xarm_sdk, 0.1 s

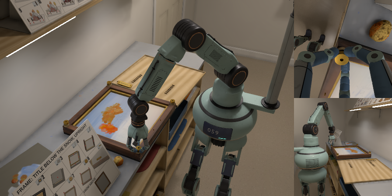R 379 -299 74, 1 0 -100, -21 -98 0, 18, tips 0 -17 145, 13 3 144, -14 14 146. Base. Camera 1312 150 1110, -74 -32 -59, -41 91 1
arm.set_servo_cartesian([379.1, -299.0, 74.1, -179.9, -0.8, -12.3])
arm.set_gripper_position(109)
arm.move_thumb(0.0, -17.5, 145.3)
arm.move_index(13.4, 3.0, 143.8)
arm.move_middle(-14.4, 14.1, 145.7)
base.move(0.0, 0.0, 0.0)

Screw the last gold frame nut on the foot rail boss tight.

arm.set_servo_cartesian([376.2, -298.0, 74.3, -179.8, -0.7, -12.0])
arm.set_gripper_position(21)
arm.move_thumb(0.0, 0.8, 135.4)
arm.move_index(-11.0, 3.8, 130.9)
arm.move_middle(4.9, -14.0, 127.8)
base.move(0.0, -0.1, 0.0)
